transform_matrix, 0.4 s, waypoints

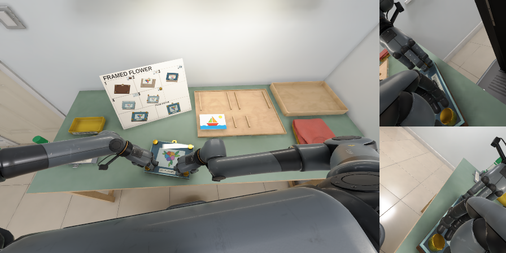R 302 -25 804, 1 0 -100, 8 100 0, 30, tips 17 23 123, 26 70 125, 6 70 125, -13 41 67. L 357 155 805, -1 1 -100, 31 95 0, 31, tips 16 -23 124, 26 -70 124, 6 -71 124, -13 -41 67. Base. Head -9 57. Camera 119 -11 1470, 54 -8 -84, -16 -99 0
right matrix: -0.996 0.084 0.008 0.302 0.084 0.996 0.004 -0.025 -0.008 0.004 -1.000 0.804; gripper: 0.030; thumb: 0.017 0.023 0.123; index: 0.026 0.070 0.125; middle: 0.006 0.070 0.125; ring: -0.013 0.041 0.067
left matrix: -0.950 0.312 -0.008 0.357 0.312 0.950 0.006 0.155 0.010 0.004 -1.000 0.805; gripper: 0.031; thumb: 0.016 -0.023 0.124; index: 0.026 -0.070 0.124; middle: 0.006 -0.071 0.124; ring: -0.013 -0.041 0.067
base: 0.000 0.000 0.000
head: -0.156 0.996

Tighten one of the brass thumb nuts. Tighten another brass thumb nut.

right matrix: -0.996 0.088 0.000 0.300 0.088 0.996 0.005 -0.023 0.001 0.005 -1.000 0.805; gripper: 0.022; thumb: 0.017 0.028 0.123; index: 0.026 0.065 0.125; middle: 0.006 0.065 0.125
left matrix: -0.950 0.312 -0.008 0.354 0.312 0.950 0.006 0.155 0.010 0.004 -1.000 0.804; gripper: 0.023; thumb: 0.016 -0.028 0.124; index: 0.026 -0.066 0.124; middle: 0.006 -0.067 0.124
